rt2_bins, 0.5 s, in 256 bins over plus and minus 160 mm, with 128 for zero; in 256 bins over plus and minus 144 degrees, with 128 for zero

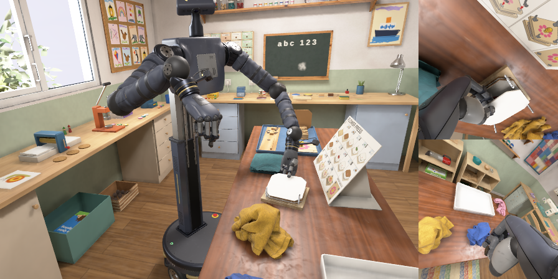R 585 -445 376, 0 0 -100, 100 0 0, 0, tips 21 44 80, 17 48 125, 6 43 74, -10 40 66, -22 39 60. L 559 52 62, 32 -92 -24, 8 -23 97, 0, tips 15 -39 124, 23 -52 125, 6 -52 124, -10 -43 56, -22 -41 51. Base. Camera 1082 -909 629, -69 64 -34, 69 72 -5

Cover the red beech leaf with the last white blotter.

0 128 128 128 128 128 128 255 128 128 128 128 128 128 128 128 128 128 128 128 128 128 128 128 129 129 128 128 128 232 127 138 130 129 121 130 129 121 129 128 128 128 128 128 128 128 128 128
